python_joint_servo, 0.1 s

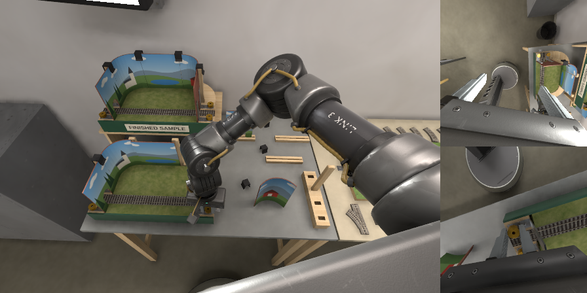R joints 83 0 -124 101 -57 -13 -149, 395 -45 87, 0 0 -100, 37 93 0, 24. L joints 164 59 -134 135 -84 39 -150, 331 401 498, 0 -1 -100, 82 -57 0, 110. Torso joints 929. Base. Head -14 52. Camera 123 -18 768, 60 -15 -79, -24 -97 0
right.servo_j([1.447, -0.001, -2.172, 1.765, -1.001, -0.228, -2.599])
right.gripper.move(0.024)
left.servo_j([2.856, 1.026, -2.339, 2.361, -1.466, 0.683, -2.625])
left.gripper.move(0.110)
torso.move(0.929)
base.move(0.000, 0.000, 0.000)
head.move(-0.245, 0.907)

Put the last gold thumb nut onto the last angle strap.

right.servo_j([1.434, -0.003, -2.178, 1.749, -0.993, -0.232, -2.611])
right.gripper.move(0.000)
left.servo_j([2.856, 1.026, -2.340, 2.360, -1.466, 0.683, -2.626])
